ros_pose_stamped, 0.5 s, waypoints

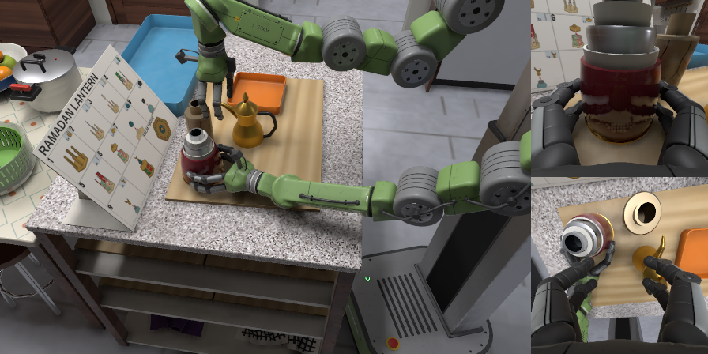R 624 -284 204, 1 0 -100, -39 -92 0, 69, tips 19 -43 147, 18 42 146, -18 44 146, -18 -43 147. L 681 -221 53, 75 -65 -14, -65 -76 0, 100, tips 19 58 148, 18 -58 147, -18 -59 147, -18 59 147. Base. Camera 652 572 879, -11 -65 -75, -98 19 -2
right_pose: {position: {x: 0.6245, y: -0.2836, z: 0.2044}, orientation: {x: -0.980, y: 0.197, z: -0.007, w: 0.001}}
right_gripper: {position: 0.0692}
right_thumb: {thumb_x: 0.0185, thumb_y: -0.0429, thumb_z: 0.1467}
right_index: {index_x: 0.0184, index_y: 0.0423, index_z: 0.1463}
right_middle: {middle_x: -0.0184, middle_y: 0.0437, middle_z: 0.1463}
right_ring: {ring_x: -0.0184, ring_y: -0.0434, ring_z: 0.1465}
left_pose: {position: {x: 0.6813, y: -0.2211, z: 0.0530}, orientation: {x: 0.708, y: -0.264, z: 0.614, w: 0.229}}
left_gripper: {position: 0.0997}
left_thumb: {thumb_x: 0.0185, thumb_y: 0.0579, thumb_z: 0.1478}
left_index: {index_x: 0.0184, index_y: -0.0578, index_z: 0.1470}
left_middle: {middle_x: -0.0184, middle_y: -0.0591, middle_z: 0.1469}
left_ring: {ring_x: -0.0184, ring_y: 0.0591, ring_z: 0.1471}
base: {forward: 0.0000, left: 0.0000, turn_left: 0.000}

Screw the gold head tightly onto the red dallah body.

right_pose: {position: {x: 0.5453, y: -0.3464, z: 0.2052}, orientation: {x: -0.997, y: 0.083, z: 0.000, w: -0.001}}
right_gripper: {position: 0.0697}
right_thumb: {thumb_x: 0.0185, thumb_y: -0.0423, thumb_z: 0.1466}
right_index: {index_x: 0.0184, index_y: 0.0421, index_z: 0.1463}
right_middle: {middle_x: -0.0184, middle_y: 0.0438, middle_z: 0.1464}
right_ring: {ring_x: -0.0184, ring_y: -0.0435, ring_z: 0.1465}
left_pose: {position: {x: 0.6815, y: -0.2217, z: 0.0531}, orientation: {x: 0.709, y: -0.263, z: 0.613, w: 0.229}}
left_gripper: {position: 0.0849}
left_thumb: {thumb_x: 0.0184, thumb_y: 0.0279, thumb_z: 0.1468}
left_index: {index_x: 0.0194, index_y: -0.0049, index_z: 0.1389}
left_middle: {middle_x: -0.0184, middle_y: -0.0041, middle_z: 0.1389}
left_ring: {ring_x: -0.0184, ring_y: -0.0019, ring_z: 0.1370}
base: {forward: 0.0001, left: -0.0001, turn_left: 0.000}
